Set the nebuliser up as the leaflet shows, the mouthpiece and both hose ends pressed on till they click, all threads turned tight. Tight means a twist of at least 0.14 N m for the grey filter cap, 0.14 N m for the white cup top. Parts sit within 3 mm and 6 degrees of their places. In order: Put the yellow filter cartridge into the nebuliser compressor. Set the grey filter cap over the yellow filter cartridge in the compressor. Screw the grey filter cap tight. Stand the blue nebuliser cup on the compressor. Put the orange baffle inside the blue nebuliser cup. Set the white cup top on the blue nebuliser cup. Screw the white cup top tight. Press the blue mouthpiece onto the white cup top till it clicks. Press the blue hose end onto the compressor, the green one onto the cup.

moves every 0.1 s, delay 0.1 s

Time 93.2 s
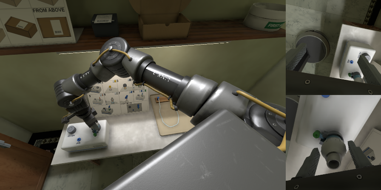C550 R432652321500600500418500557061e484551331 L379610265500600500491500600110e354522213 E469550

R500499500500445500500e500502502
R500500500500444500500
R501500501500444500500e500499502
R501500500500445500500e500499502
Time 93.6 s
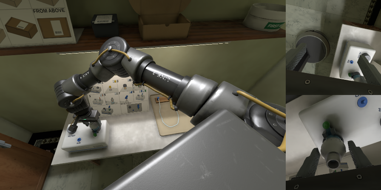C550 R432652321500600501401500484061e484551331 L379611265500600500491500600110e354522213 E469550

R501500499500445500500e501501502
R500499500500444500500e500500501
R500500500500444500500e500500500
R500500500500445500500e500500501
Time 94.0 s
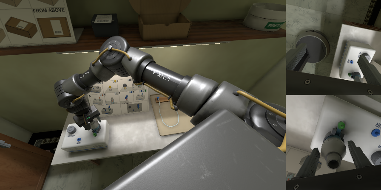C550 R432652321500600500439500421061e484551331 L379611265500600500491500600110e354522213 E469550

R500500500500444500500e500500500
R500500500500445500500e500500501
R500500501500445500500e500500501
R500500500500446500500e501502502
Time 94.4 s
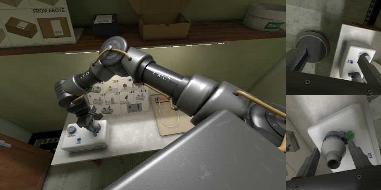C550 R432652321500600500510500401061e484551331 L379611265500600500491500600110e354522213 E469550

R500500500500450500500
R501500500500456500500e501501501
R500499501500468500500
R500500500499484500500
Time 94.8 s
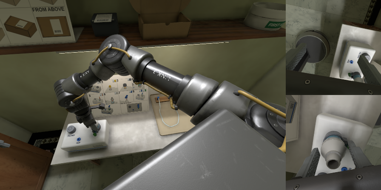C550 R432652321500600500565500424061e484551331 L379611265500600500491500600110e354523213 E469550

hold
R500499500
hold
hold
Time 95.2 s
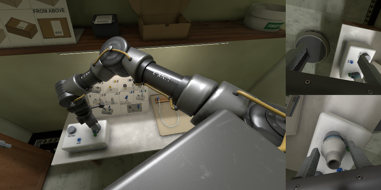C550 R432652321500600500568500426061e484551331 L379611265500600500491500600110e354523213 E469550

hold
R501500500500500500479
hold
R500500500
hold
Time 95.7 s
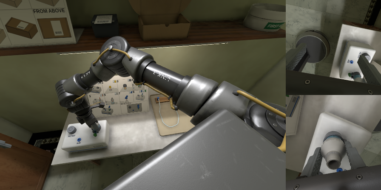C550 R432652321500600500568500426048e484551331 L379611265500600500491500600110e354523213 E469550

R500500500500509500500
R500500500500524500500
R500500500500540500500
R500500500500551500490
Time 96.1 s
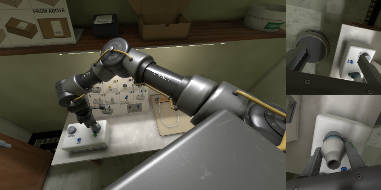C550 R432652321500600500544500410048e485553332 L379611265500600500491500600110e354523213 E469550

R500501500500556500500
R500501500501558500500
R500500500501558500500
R500500500500558500500e501507501
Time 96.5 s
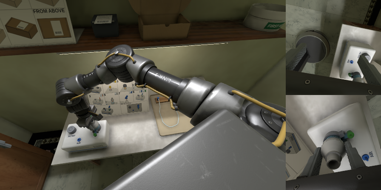C550 R432653321500600500468500405048e486560333 L379611265500600500491500600110e353523213 E469550

R500501500500557500500e499499499
R500501500500557500500e498499499
R500500500500557500500e500500500
R500500500500558500500e500500500
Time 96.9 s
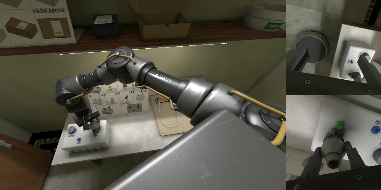C550 R432652321500600500410500455048e486560333 L379611265500600500491500600110e354523213 E469550

R500500500500558500500e500501500
R500501500500558500500e498499499
R500501500500558500500
R500500500500558500500e499502500
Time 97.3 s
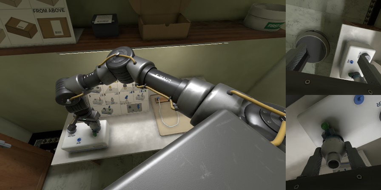C550 R432653321500600500403500522048e486560333 L379611265500600500491500600110e354523213 E469550

R500500500500558500500e499501500
R499500500500558500500e499498499
R499500500500558500500e499499499
R500500500500558500500e500499500
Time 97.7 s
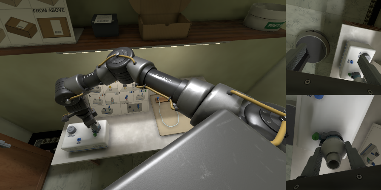C550 R432653321500600500448500585048e486560333 L379611265500600500491500600110e354522213 E469550

R500500500500557500500e500500500
R500500500500557500500e500499500
R500500500500553500500
R500501500500547500500e503505501
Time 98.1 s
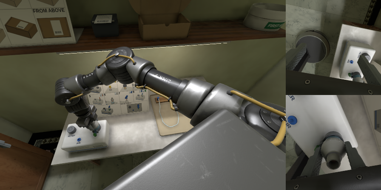C550 R432653321501600500530500595048e486560333 L379611265500600500491500600110e354522213 E469550

R500501500500539500500
R500500500500531500500
R499500500500520501500
hold
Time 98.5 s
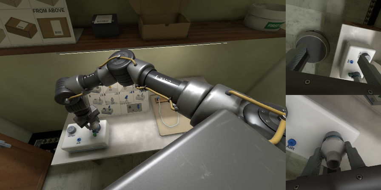C550 R432653321501600500568500573048e486563333 L379611265500600500491500600110e354522213 E469550

R499500500500503501500
hold
hold
R500500500500500500517
hold
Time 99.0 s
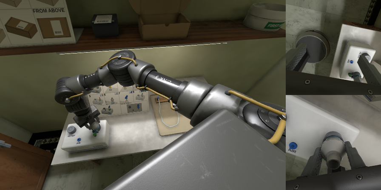C550 R432653321500600500570500572048e487563333 L379611265500600500491500600110e353522213 E469550

hold
R500499500
R501491500e501490502
R503484499500499500500e500480503
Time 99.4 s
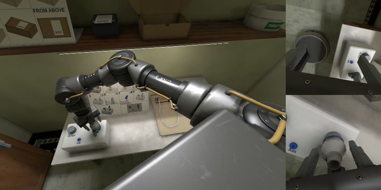C550 R432653321500600500570500572065e487563333 L379611265500600500491500600110e354522213 E469550

R512484494500496500500e507481509
R523493488500491501500e515491516
R534507482501487502500e522502520
R542518480501485502500
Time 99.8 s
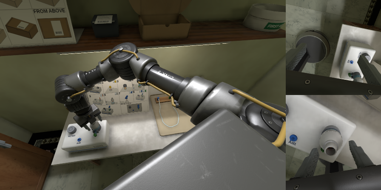C550 R438648318499600500564500577065e492557339 L379611265501600500491500600110e354523213 E469550

R551525483501484502500
R558525491501485502500
R563520504501488502500
R565514515501491503500e553507531
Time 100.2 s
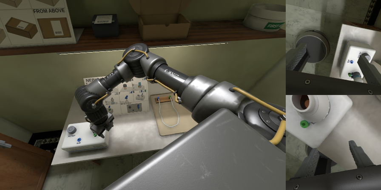C550 R458657312496600502547500588065e505564348 L379611265501600500491500600110e354523213 E469550

R566509525501493502500
R564505530501495502500e569506528
R563502533501497502500e577504525
R561501535501498502500
